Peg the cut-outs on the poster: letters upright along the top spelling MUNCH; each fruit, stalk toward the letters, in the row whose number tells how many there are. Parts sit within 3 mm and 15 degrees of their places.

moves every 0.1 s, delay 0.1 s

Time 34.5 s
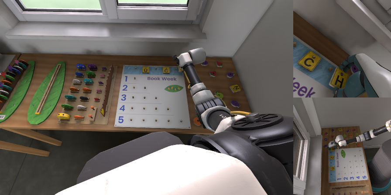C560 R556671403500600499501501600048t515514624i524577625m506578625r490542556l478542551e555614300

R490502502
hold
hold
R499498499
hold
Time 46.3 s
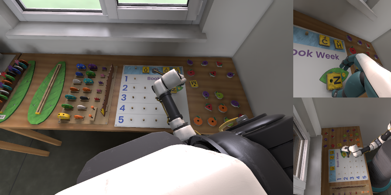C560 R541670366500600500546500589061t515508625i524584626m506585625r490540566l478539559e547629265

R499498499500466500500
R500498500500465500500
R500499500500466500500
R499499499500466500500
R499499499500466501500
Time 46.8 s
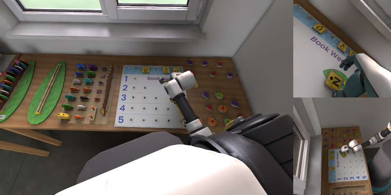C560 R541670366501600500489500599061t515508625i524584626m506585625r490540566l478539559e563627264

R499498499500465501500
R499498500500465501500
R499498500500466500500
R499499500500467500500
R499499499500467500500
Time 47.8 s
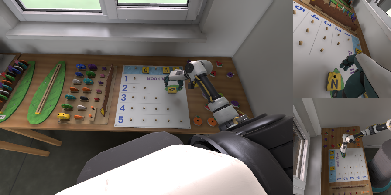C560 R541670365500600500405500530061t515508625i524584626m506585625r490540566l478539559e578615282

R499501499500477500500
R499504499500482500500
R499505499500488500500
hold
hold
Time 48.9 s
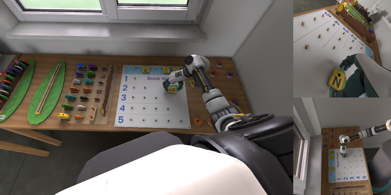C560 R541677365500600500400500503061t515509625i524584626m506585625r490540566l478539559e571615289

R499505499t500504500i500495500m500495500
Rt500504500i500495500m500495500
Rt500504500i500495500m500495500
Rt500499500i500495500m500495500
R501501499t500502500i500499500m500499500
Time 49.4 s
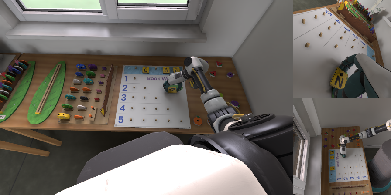C560 R541678365500600500400500503051t515511625i524577626m507577625r490540566l478539559e571616290

Rt500509499i499496499m500497499r500500498l501500499
Rt501516498i499494499m500495498r500500497l501500497
Rt501517498i499492499m500493498
R500496499499500499500t501517498i499491499m499492499r500500497l501500497
R500488499t501517498r499500497
R498480503500503499500m500491498l500500498
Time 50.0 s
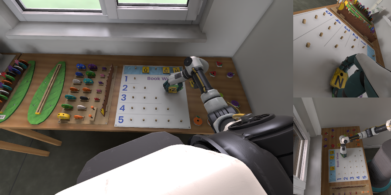C560 R541677365501600499400501503048t515514624i523577625m506577625r490540562l479539555e571615290

R494476508500509499500r500500497l500500498
R490478514500517500500
R486481521500524500500r500501497l500501498
R483487527500530500500
R481493531501533500500
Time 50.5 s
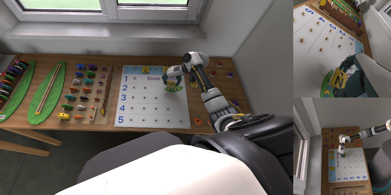C560 R537668373501600499406501534048t515514624i523577625m507577625r490541558l479540552e569616290

R480497532501535499500r500501499l500501499
R480499532501536499500
R480499531501536499500
R481499531501535499500m499492498r499501499l500501499
R481499532501535499500
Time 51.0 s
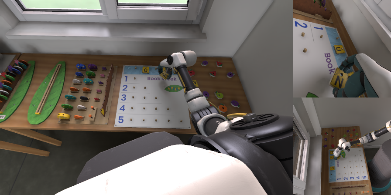C560 R528668389501600498442502581048t515514624i523577625m506577625r490542557l478542551e552619292

R481500533501536499500
R482503530501534499500
R483506527501531499500
R486508521501525499500
R489508516501518499500
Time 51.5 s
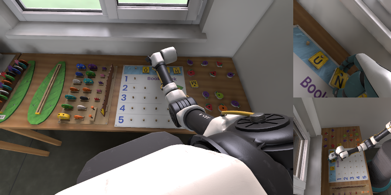C560 R520670404500600498492502600048t515514624i523577625m506577625r489542556l478542551e533614301

R493507509501512499500
hold
hold
hold
hold
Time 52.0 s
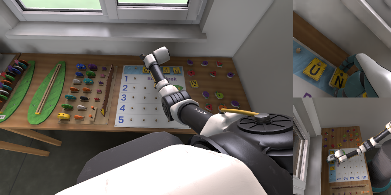C560 R518673406501600499503501600048t515514624i523577625m506577625r489542556l478542551e529611304

R499501498501500500500
R498504498
R498506498t500517497i500492499r500501500
R498505499
R499507499
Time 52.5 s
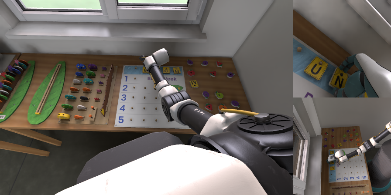C560 R517675406501600500503500600048t515514624i524577625m506577625r490543556l478542551e528611304

R500508498t500513499i500494500m500494499
R500505499t500504500i500498500m500498500
R500502499t500499500i500501500m500501500
Rt500497500i500503500m500503500
Rt500495500i500505500m500505500
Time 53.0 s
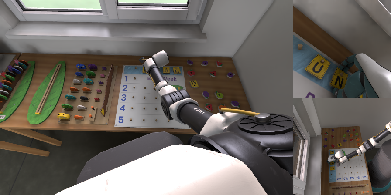C560 R517678406501600500503500600052t514511624i524578626m506578625r490543556l478542551e528611305

Rt501496500i500507500m500507500r500498503l500498503
R499499499t501499500i499506500m500506500r500499503l501497505
Ri499505499r500498506l500499503
Rm500503499r500499504l501499505
R500495499500500501500t500501500i500501500m500502500
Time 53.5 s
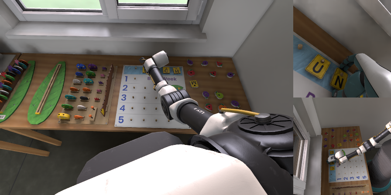C560 R517678406501600500503500600062t515509624i523586625m506585625r490541562l478540556e528611305

R500487499i500498500r500500502l501499504
R505480497500503501500t500503500m500499500r500500503
R514477492500509500500t500509500i500495501m500495500r500500501l501500500
R527479485500517500500t500502500i500498500m500499500r500500502l500500501
R538480480500525500500t500507500i500495500m500496500r501500500l500500499
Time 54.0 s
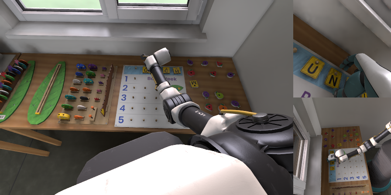C560 R523671403500600500515500599053t515515624i523582626m506583625r490540565l479539559e532615300

R547486476500531500500t500498500i500499500m500498500r500500501l500500501
R554492475500535500500
R556498473499537500500
R557499473499538500500
R557502472499538499500
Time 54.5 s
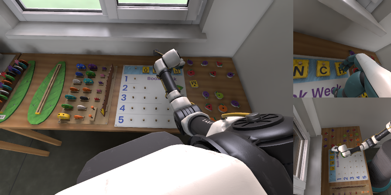C560 R549667391499600500567501574053t515513624i523581626m506582625r490540566l479539560e543620293

R556505473500537499500
R553507474500535499500
R549509476499532499500
R540509480499526500500
R530509485499520500500
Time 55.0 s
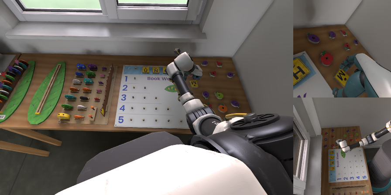C560 R573672380499600500596501527053t515513624i523581626m506582625r490540566l479539560e553620292

R519506490500513500500
R508502495500506499500
hold
hold
R499498499500500500500
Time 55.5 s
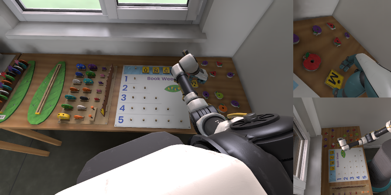C560 R578674377500600500599500515053t515513624i523581626m506582625r490540566l479539560e555619292

R499499500
R499503500
R499508501
R499512500
R499511500t500505500i500495500m500495500
R499508499
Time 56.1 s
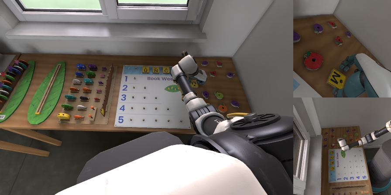C560 R578678378500600500599500515053t515513624i523581626m506581625r490540566l479539560e554619293

R499505499i500495500m500495500
Rt500504500i500495500m500495500
Rt500499500i500494500m500495500
Ri500499500m501500500
Rt500507499i500498499m500498499l500500499
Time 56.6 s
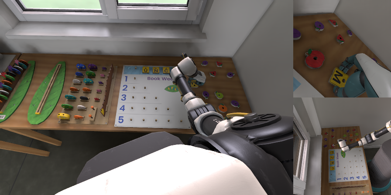C560 R578680378500600500599500515044t515516625i523574626m506574625r490540566l479539560e553619294

Rt501515498i500496499m500496499r500500497l501500497
Rt501518497i500493499m499493498
Rt501516497r500500497l501501497
R500495499t501516497i499491499m500491498r500500497l501501497
R500488499
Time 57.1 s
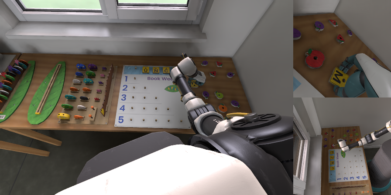C560 R578680378500600500599500515041t515519624i524575625m506575625r490540563l479539557e553619294

R500480503499497500500r500500497l500500498
R499477508499491499500
R499478514500484500500r500501497l500500498
R498483518500476500500
R498488518500470500500
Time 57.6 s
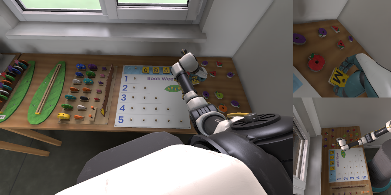C560 R578671382500600499595500530041t515519624i523575626m507575625r490541558l479540553e557618293

R498493514501466500500r500501498l500501499
R498497508501465500500
R497499504500465500500
R497498502500465501500r499501499l500501499
R497498502500465501500
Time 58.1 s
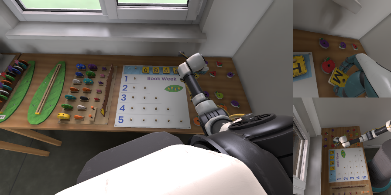C560 R577670388500600499563501577041t515519624i523575626m507575625r490542556l478541552e567618287

R495498502501464500500
R491498503501465500500
R486498503500466500500
R482498503500467501500
R482498503500468501500
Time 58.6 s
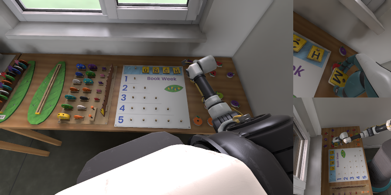C560 R574670389501600499514501599041t515519624i523575626m507575625r490543556l478542551e574616285

R486498503500469500500
R490498502500471500500
R493498502500472500500
R496498502500472501500
R498498501500472501500
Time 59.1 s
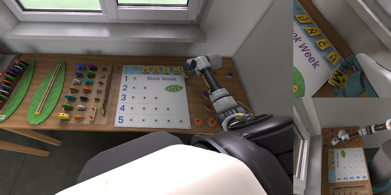C560 R567670391500600499459501591041t515519624i523575626m507575625r490543556l478542551e578611291

R500498500500472500500
R501498498500472500500
R505497494501472500500
R510497488501473500500
R513497484500477500500
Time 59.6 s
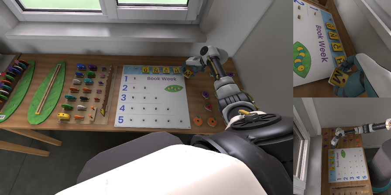C560 R568670390500600500421500562041t515519624i523575626m507575625r490543556l478542551e578604300

R513496485500482500500
R509496489500488500500
R504497494500494500500
hold
hold
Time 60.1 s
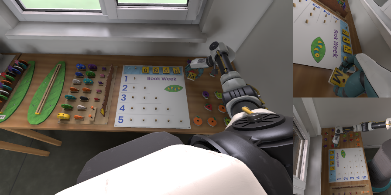C560 R573669385500600500409500542041t515519624i523574626m507575625r490543556l478542551e580601302

hold
hold
B501501504
B505505515
B510511531
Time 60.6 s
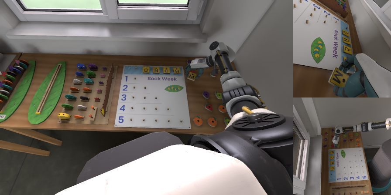C560 R573669386500600500409500542041t515518624i523574626m507575625r490543556l478542551e578601303

B514517547
B517522559
B520525567
B521526570
B520525569
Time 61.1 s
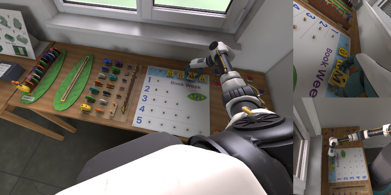C560 R573669385500600500409500542041t515519624i523574626m507575625r490543556l478542551e580601302

B518523563
B515520554
B511514539
B507508523
hold
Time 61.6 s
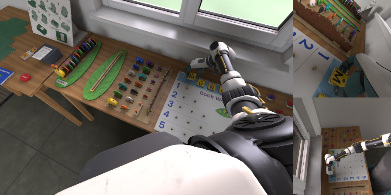C560 R574669385500600500409501542041t515519624i523574626m507575625r490543556l478542551e582601302

hold
hold
hold
hold
hold
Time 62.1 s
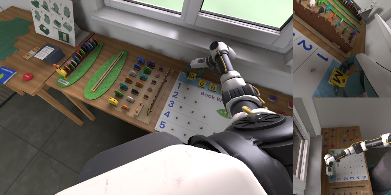C560 R573669385500600500409500542041t515519624i523574626m507575625r490543556l478542551e579601303

hold
hold
R504505496t502516497m499492498
R507511495
R506511496
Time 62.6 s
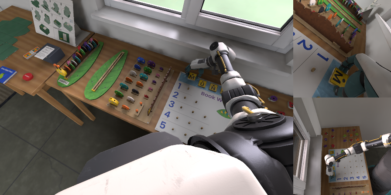C560 R574671385500600500409500542041t516518624i523575626m506575625r490543556l478542551e579601303

R502507498
R499505498
R499506498
R499507498
R499507498t501512498i500493499m500494498
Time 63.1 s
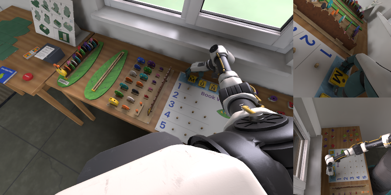C560 R575676384500600500409500542041t516518624i523575626m506574625r490543556l478542551e576600306

R499505498t500504500i500498500m500498500
R500503498t500499500i500501500m500501500
Rt500497500i500503500m500503500
Rt500496500i500506500m500505500
Rt500495500i500507500m500505500r500500503l501498502
